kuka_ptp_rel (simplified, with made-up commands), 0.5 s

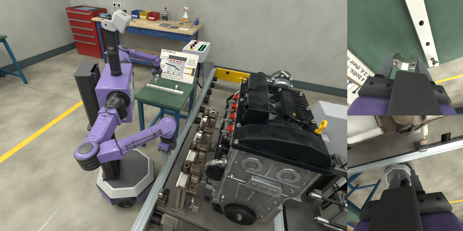R joints 99 109 86 134 52 118 -164, 319 -410 176, 0 0 -100, -50 -86 0, 30. L joints 68 106 90 88 74 82 73, 309 667 56, 0 0 -100, -90 -44 0, 59. Torso joints 667. Base. Camera 254 -1007 920, 12 77 -62, 99 -11 5

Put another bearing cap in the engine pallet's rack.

R: PTP_REL {A1 0.00, A2 -0.08, A3 0.01, A4 -0.01, A5 -0.01, A6 0.03, A7 0.05}
L: PTP_REL {A1 -0.01, A2 2.60, A3 11.47, A4 15.32, A5 -6.97, A6 13.20, A7 -17.68}
L: GRIP(49.1)
